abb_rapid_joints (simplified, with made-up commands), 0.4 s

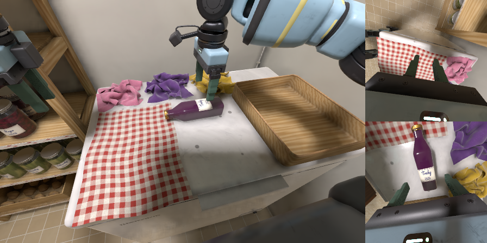R joints 135 35 -90 88 101 -97 -34, 561 -183 122, 0 2 -100, 100 -2 0, 91. L joints 150 37 -103 91 -68 95 -39, 540 208 171, 0 0 -100, 100 -1 0, 35. Torso joints 334. Base. Camera 214 -21 383, 65 -18 -74, -26 -96 0
T_ROB_R: MoveAbsJ [135.0,34.5,-89.5,88.0,101.0,-97.3,-34.3], v10, fine, tool0;
T_ROB_R: g_MoveTo 90.9;
T_ROB_L: MoveAbsJ [150.2,37.2,-102.9,90.5,-68.0,94.6,-38.7], v10, fine, tool0;
T_ROB_L: g_MoveTo 35.0;
Set_torso [333.9];
Set_base [0.0,0.0,0.0];

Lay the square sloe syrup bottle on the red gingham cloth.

T_ROB_R: MoveAbsJ [130.8,35.3,-92.5,89.9,97.8,-91.8,-33.7], v150, fine, tool0;
T_ROB_R: g_MoveTo 84.9;
T_ROB_L: MoveAbsJ [150.1,37.2,-102.9,90.6,-68.0,94.5,-38.7], v10, fine, tool0;
Set_torso [334.9];
Set_base [-0.1,0.1,0.0];
